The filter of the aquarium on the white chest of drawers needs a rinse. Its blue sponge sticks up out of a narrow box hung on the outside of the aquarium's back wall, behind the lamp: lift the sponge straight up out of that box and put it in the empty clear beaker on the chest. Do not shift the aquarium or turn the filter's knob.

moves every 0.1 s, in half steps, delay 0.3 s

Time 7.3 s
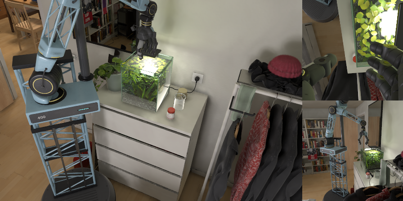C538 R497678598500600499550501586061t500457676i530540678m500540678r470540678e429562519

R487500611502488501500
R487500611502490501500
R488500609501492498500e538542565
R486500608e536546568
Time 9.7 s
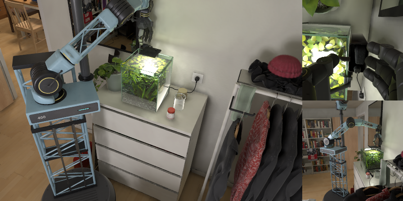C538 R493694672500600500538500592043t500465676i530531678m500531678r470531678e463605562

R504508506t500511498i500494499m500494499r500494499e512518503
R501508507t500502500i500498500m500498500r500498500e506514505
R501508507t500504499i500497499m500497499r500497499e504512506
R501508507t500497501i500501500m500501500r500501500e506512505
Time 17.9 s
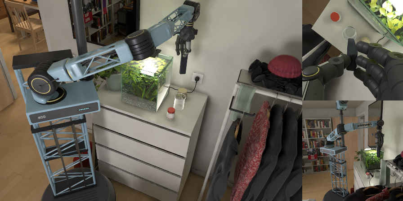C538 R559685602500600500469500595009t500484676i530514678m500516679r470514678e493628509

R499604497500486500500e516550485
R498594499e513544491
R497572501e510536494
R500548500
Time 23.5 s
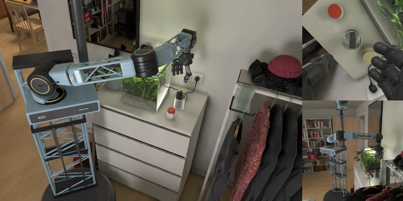C538 R560720600500600500454500589074t500450676i530548678m500548678r470547679e498644503

hold
hold
hold
hold
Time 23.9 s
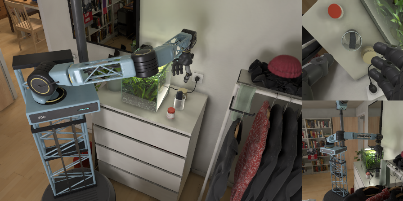C538 R560720600500600500454500589074t500450676i530548678m500548678r470547679e498644503

done
